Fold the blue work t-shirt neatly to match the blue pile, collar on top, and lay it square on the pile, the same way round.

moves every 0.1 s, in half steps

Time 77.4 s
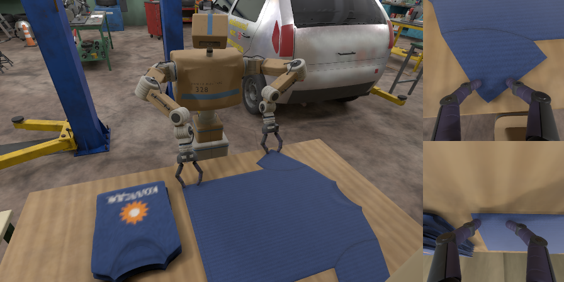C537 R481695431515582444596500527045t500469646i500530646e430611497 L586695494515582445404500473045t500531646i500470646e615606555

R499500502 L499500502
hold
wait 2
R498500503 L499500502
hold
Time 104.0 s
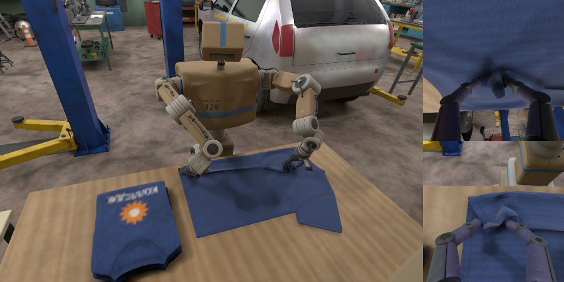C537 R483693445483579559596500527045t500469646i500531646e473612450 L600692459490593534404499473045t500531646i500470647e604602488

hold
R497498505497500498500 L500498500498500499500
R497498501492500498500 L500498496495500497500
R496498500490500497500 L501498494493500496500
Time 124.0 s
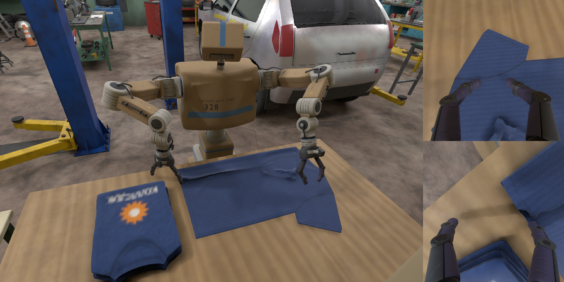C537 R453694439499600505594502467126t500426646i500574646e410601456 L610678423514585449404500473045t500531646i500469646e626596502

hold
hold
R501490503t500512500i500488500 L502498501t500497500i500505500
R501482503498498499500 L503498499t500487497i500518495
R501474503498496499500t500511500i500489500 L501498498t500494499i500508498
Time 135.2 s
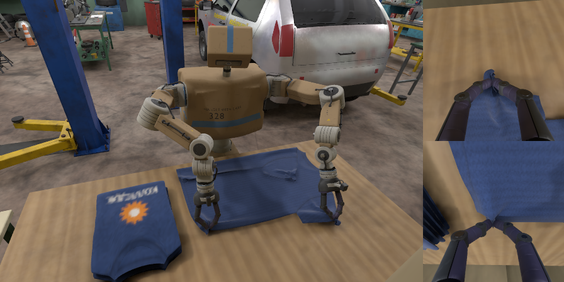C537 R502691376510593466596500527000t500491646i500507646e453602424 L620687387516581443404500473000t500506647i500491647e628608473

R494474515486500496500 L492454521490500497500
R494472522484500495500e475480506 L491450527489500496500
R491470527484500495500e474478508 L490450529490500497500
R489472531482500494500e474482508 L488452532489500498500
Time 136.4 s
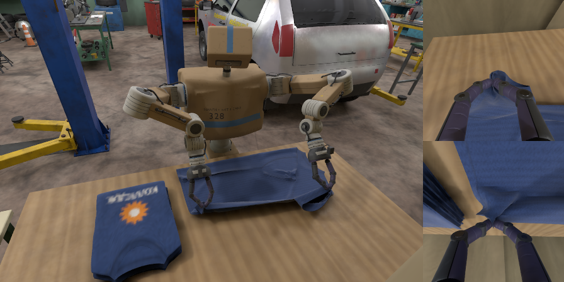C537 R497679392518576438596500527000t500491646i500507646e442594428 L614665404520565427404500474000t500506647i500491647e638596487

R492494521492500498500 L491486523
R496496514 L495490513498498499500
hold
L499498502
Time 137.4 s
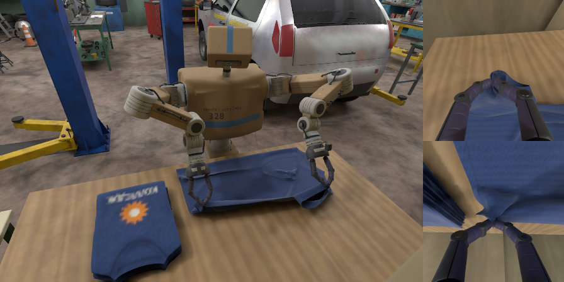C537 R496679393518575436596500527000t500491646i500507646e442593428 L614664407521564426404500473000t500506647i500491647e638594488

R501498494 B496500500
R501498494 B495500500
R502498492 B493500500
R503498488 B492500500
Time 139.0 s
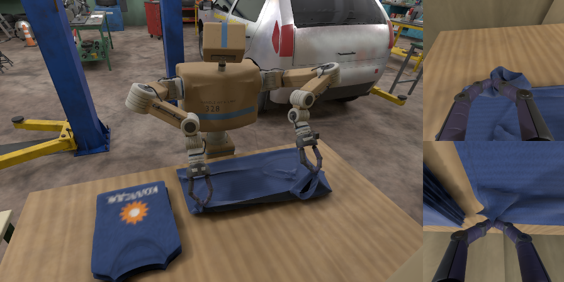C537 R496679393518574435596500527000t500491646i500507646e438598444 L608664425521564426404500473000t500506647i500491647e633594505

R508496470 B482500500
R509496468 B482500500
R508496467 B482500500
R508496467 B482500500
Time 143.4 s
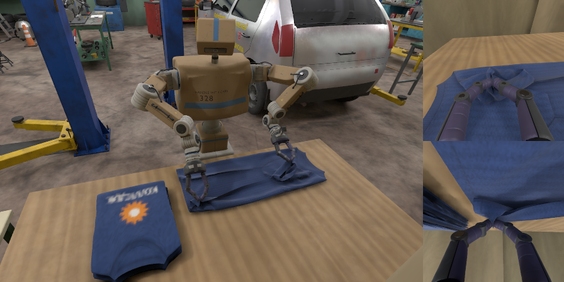C537 R492687405520565427596500527000t500491646i500507646e433609471 L597683462526534409404500473000t500506647i500491647e617606523

R496512511 L490528508486500496500e458546461
R496516514496500500500 L492530509488500497500e478556478
R498508511 L498524508489500498500e483550485
R498508508 L496520507492500498500e487540487
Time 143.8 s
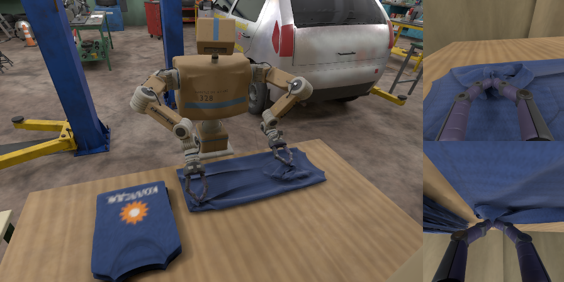C537 R492690406520563425596500527000t500491646i500507646e432612471 L596689463525526407403500474000t500506647i500491647e610616518

R500502504498500499500 L497510505e490518494
hold
L499498502498500499500
hold
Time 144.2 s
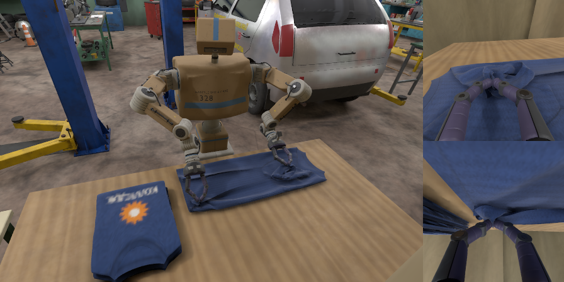C537 R492690407521563425596500527000t500491646i500507646e432613471 L595690463526524406404500473000t500506647i500491647e610618517

R499498502
hold
hold
R500496500 L499496506
R498496499 L497496510
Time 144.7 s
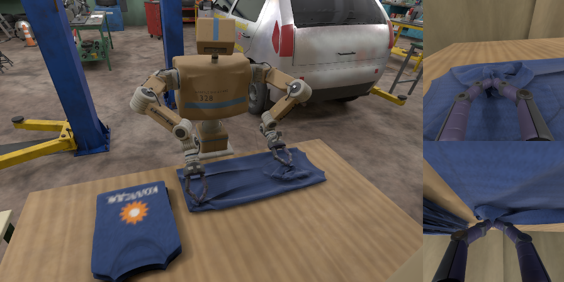C537 R492690406521563425596500527000t500491646i500507646e432613471 L595690464526524406404500473000t500506647i500491647e610619517

R499496497498500499500 L496496514498500499500e510516506
R499498495 L495496516496500500500e513526510
R500498493 L494496518496500500500
R500496493497500501500 L493496519494500499500
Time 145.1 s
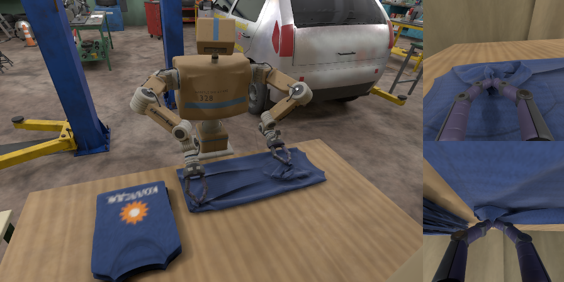C537 R492690405521562424596500527000t500491646i500507646e432614471 L595690467526522406404500473000t500506647i500491647e613623519

R498496492 L495496520e510524506
R498498492498500499500 L495496520495500497500e509524508
R500498493498500499500 L493498519e508524507
R499498495498500499500 L495498516496500500500e505520507
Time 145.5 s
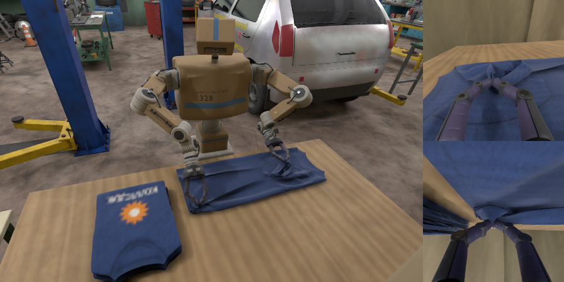C537 R492690403521561424596500526000t500491646i500507646e432614471 L594689470526519405404500473000t500506647i500491647e616628521

R499496497 L495496513e504518505
R498496499498500499500 L496498511e503516502
R498496499 L498496508498500499500
hold
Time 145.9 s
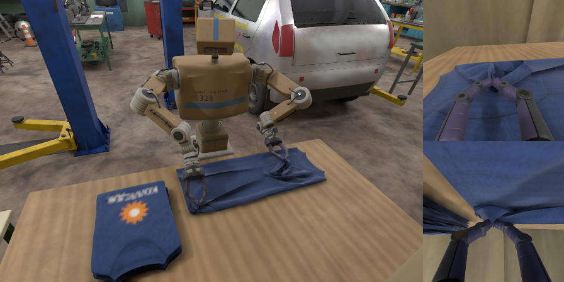C537 R492690402521560423596500527000t500491646i500507646e432614471 L593689472526518405404500473000t500506647i500491647e617631523

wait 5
R498496503
hold
R499496502
hold
Rt500528483i500461472 Li500542470
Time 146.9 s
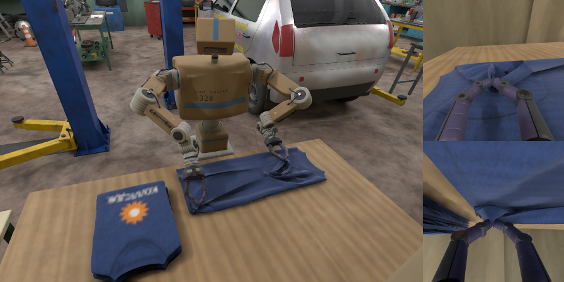C537 R491690402521560423596500527000t500491646i500507646e432614471 L593689472526518405404500473000t500506647i500491647e617631523

Rt500517489i500473482 Lt500482488i500530481
Rt500496498i500500496 Lt500506497i500502495e501506503
Rt500480500i500521500 Lt500523499i500481499
Rt500478501i500525501 L499498502502500501500t500525500i500476500e503508502
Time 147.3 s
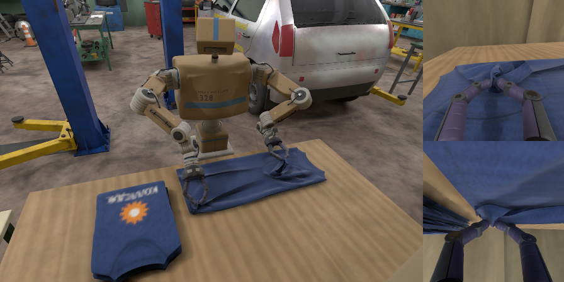C537 R491690402521560423596500526020t500479645i500516645e432614471 L593689472526518405404500473020t500520645i500484645e618632524

Rt500482501i500524502 Lt500520501
R500496504t500494501i500510501 Lt500507501i500490501
L498496503t500500501
R498496503 L500496504502500501500
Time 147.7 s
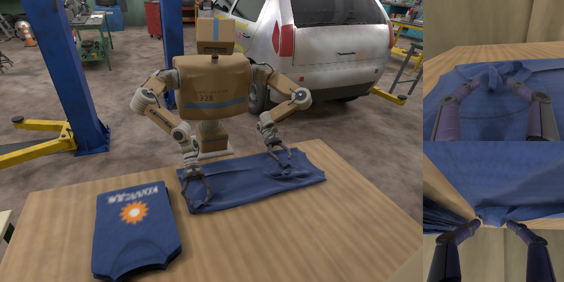C537 R491690402521560423596500527046t500468646i500531647e432614471 L593689472526519405404500473047t500532646i500469647e619633524

R497496505503500502500t500501500i500499500 L499496506508500502500t500499500i500501500
R495496509506500501500 L497494510512500503500i500501500
R496494511508500502500 L495494513514500504500
R494494515508500502500 L495494516514500504500
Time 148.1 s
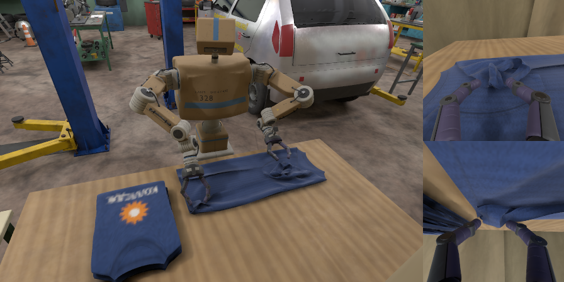C537 R491690404520564426596500527045t500469646i500531647e431613471 L593689474526527407404500473045t500531646i500469647e622631527

R494492518508500502500 L495494516514500504500
R492492518508500502500 L495492516514500504500
R494490515508500502500 L495492513516500505500
R495490513508500502500 L496490511516500505500
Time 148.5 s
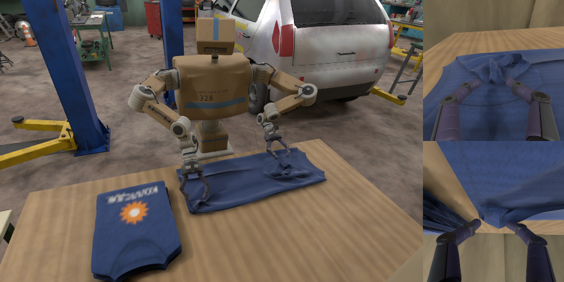C537 R489689407520568429596500527045t500469646i500531647e430611471 L592689476526538411404501473045t500531646i500469647e627631532

R498488511508500502500 L496488507518500506500
R497486510508500502500 L494486503519502507500
R499482506508500502500 L490482501517502507500
R499480506506500501500 L492476498511504504500
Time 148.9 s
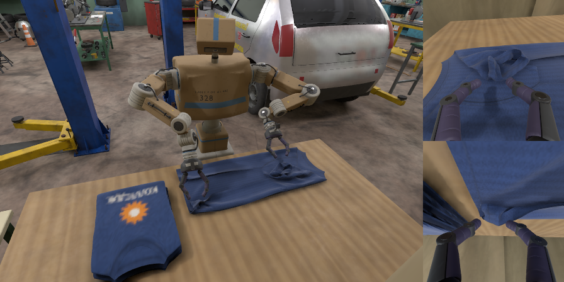C537 R489686408519572433596500527045t500469646i500531647e430609472 L591687477524550417404500472045t500531646i500469647e636637546

R500482504505500503500 L501476498506502501500e511572576
R499488502 L501480498502502501500
R499494502 L503488499
hold
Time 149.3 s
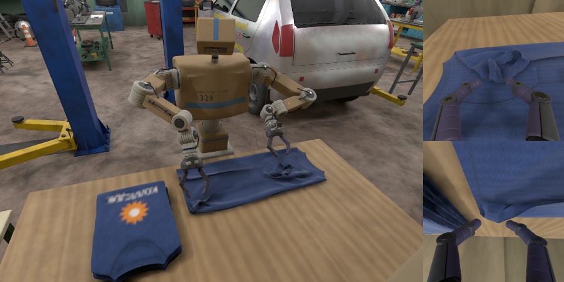C537 R489685409518573435596500527045t500469646i500531647e430607472 L592685476523552418404500473045t500531646i500469647e637647557

hold
hold
hold
hold
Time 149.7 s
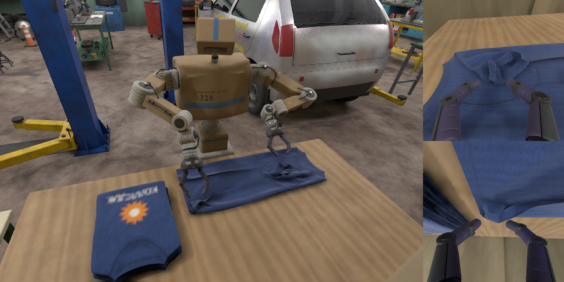C537 R489685409518573434596500527045t500469646i500531647e430607472 L592685476523552417404500473045t500531646i500469647e637647557

Le501490491
hold
hold
hold
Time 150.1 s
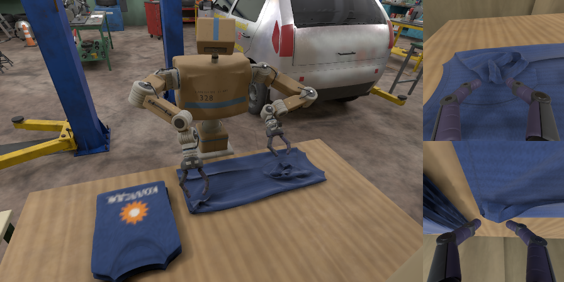C537 R489685409518573434596501527045t500469646i500531647e430607472 L592685476523552417404500473045t500531646i500469647e638645556

R499496502t500505500i500495500 L477494491497506501500t500495500i500505500e482548508
R499494502 L476490486496508502500e463594527
Rt500506500i500495500 L488492488499506502500t500495500i500505500e454604535
R499494502t500506500i500495500 L497488489499504502500t500495500i500505500e453582525
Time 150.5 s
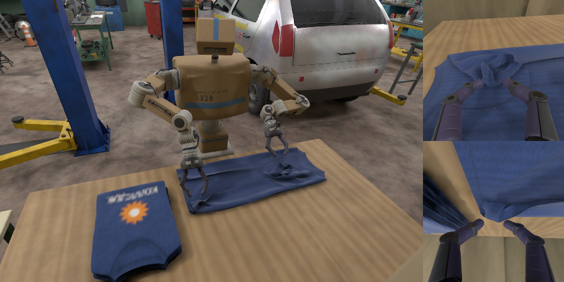C537 R489684409518573434596500527034t500475646i500526647e430607472 L588684474518551416402499478035t500526646i500475647e632660560

R499494502t500506500i500495500 L494486487499504502500t500495500i500505500e455564509
Rt500506500i500495500 L489486484496504502500t500495500i500505500e458544496
R499494502t500506500i500495500 L486484485496506502500t500495500i500505500e463536488
R499492502t500506500i500495500 L476478474498510503500t500495500i500505500e424560476
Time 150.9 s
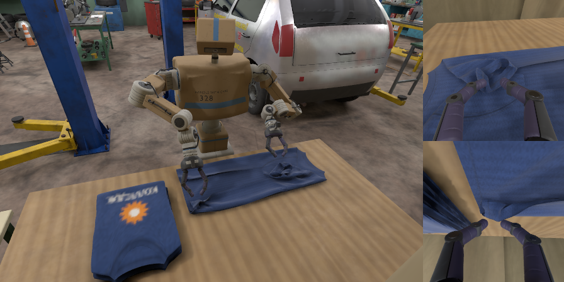C537 R489684408518573434596500527020t500483646i500520647e430607472 L586682470514550415402496482022t500519646i500480647e624670561

R499488502t500506500i500495500 L468476467500514504500t500495500i500505500e384572460
R499488502501500498500t500506500i500495500 L461476463501516505500t500495500i500505500e408536432
R500488500t500506500i500495500 L460472462502518504500t500495500i500505500e498456413
R501486498t500506500i500495500 L462468462505520503500t500495500i500505500e551410414
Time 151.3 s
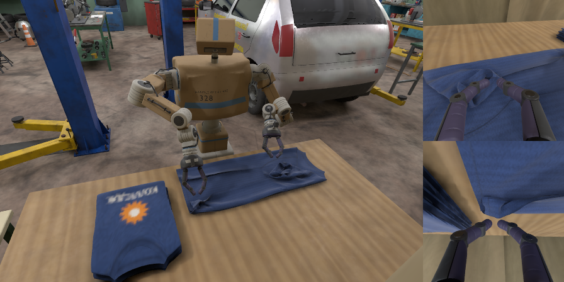C537 R489682408518574435596500527007t500490646i500514647e430606472 L578677462501551414400493494010t500513646i500486647e610676549

R501484498t500506500i500495500 L472470465510518503500t500495500i500505500e555400426
R501482498i500495500 L474474469514516504500t500495500i500505500e535418440
R500482496i500495500 L478482473514514504500t500495500i500505500e518436457
R500486496502500501500i500495500 L485490475515514502500t500496500i500505500e510450467
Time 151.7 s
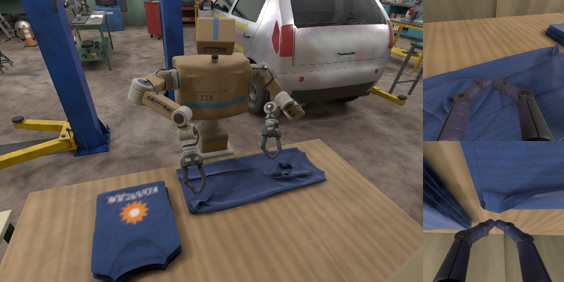C537 R489679407518574435596500527000t500495647i500509647e430604472 L572673455491558419401491505000t500507646i500492647e617659537

R503490495 L493494477516510500500t500498499i500503499e505454468
R504490493t500507496i500490495 L499494478516508500500t500489495i500516493e501454470
R503494490t500505498i500493497 L504494481517506498500t500483491i500525486e501446470
R504496486t500504498i500495497 L512496484520502498500t500490495i500515493e506438471
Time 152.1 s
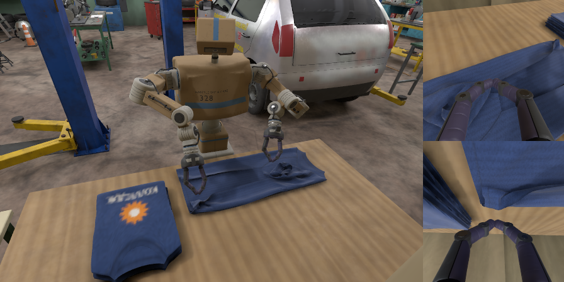C537 R490678405518574436596500527000t500495646i500508647e432604472 L572673451487566426401490508000t500505646i500494646e618649530

R504498477 L520494486521498496500t500498499i500504498e505434473
R508500470t500503498i500495498 L526494487521494496500i500503498e503434476
R509502466 L530494488521492496500e502430478
R508504467i500495498 L536494491519488495500t500498498i500504498e498434480
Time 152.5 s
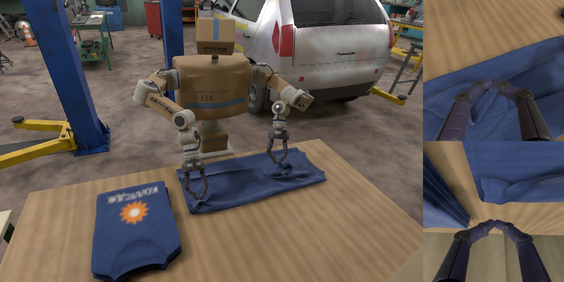C537 R492679398518574436596500527000t500495646i500508647e435605472 L578673447492578438400492503000t500506646i500492646e619635525

R507504469 L543494493519484495500e494434483
R507504476 L544494496519480495500t500498499e490438485
R505504484 L548496498517478494500e488438486
R502508492 L548496501515474495500e483446485
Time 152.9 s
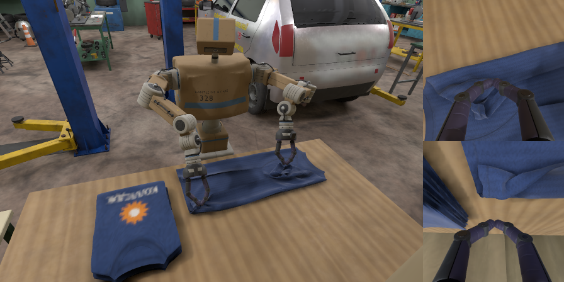C537 R493681393518574436596500527000t500495646i500508647e440608471 L588673446503585448401497488000t500506646i500493646e618622523

R499508497i500496498 L551496504515470495500e482450487
R500510500 L545496503512474495500e479456488
R500512500t500502499 L525500496506484497500e482472487
R500514500 L508508491503494499500e484488488
